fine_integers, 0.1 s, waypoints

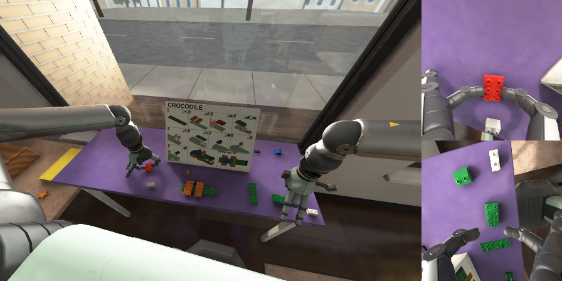R 407 -222 77, 0 0 -100, -100 8 0, 38, tips 0 -29 129, 23 103 129, 0 27 131, -23 103 129. L 429 396 12, 0 1 -100, 49 -87 -1, 25, tips 0 24 129, 23 -95 136, 0 -19 131, -23 -95 136. Base. Camera 132 18 610, 66 15 -73, 21 -98 0
40694,-22173,7662,21263,-23097,-63,3833,0,-2888,12874,2303,10301,12872,0,2714,13081,-2303,10263,12904,42928,39626,1164,-30330,-7956,30,2506,0,2379,12880,2303,-9495,13566,0,-1897,13059,-2303,-9492,13568,0,0,0

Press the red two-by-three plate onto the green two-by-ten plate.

40697,-22125,7658,21239,-23097,-106,3914,0,-2873,12868,2303,10356,12896,0,2725,13072,-2303,10258,12907,42924,39672,2659,-30365,-7912,151,1051,0,1774,12588,2303,-8810,14024,0,-1049,12706,-2303,-8809,14026,24,34,0
